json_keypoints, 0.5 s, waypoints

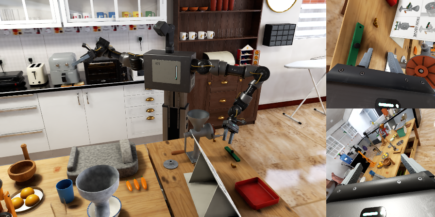R 407 -541 554, 95 -24 -21, -31 -86 -41, 110. L 351 485 104, 75 -9 -65, 45 -65 61, 44. Base. Camera 1742 550 926, -86 -31 -41, -33 94 -1
{"right": {"points": [293.2, -511.5, 578.7, 427.1, -485.1, 580.3, 386.6, -596.4, 526.8]}, "left": {"points": [260.8, 495.1, 182.8, 365.5, 463.8, 123.7, 336.3, 505.8, 84.7]}, "base": [0.0, 0.0, 0.000]}

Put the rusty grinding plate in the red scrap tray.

{"right": {"points": [293.3, -511.3, 578.8, 427.2, -484.9, 580.4, 386.7, -596.2, 526.8]}, "left": {"points": [244.9, 491.6, 182.8, 360.1, 445.2, 183.6, 348.9, 461.0, 122.2]}}
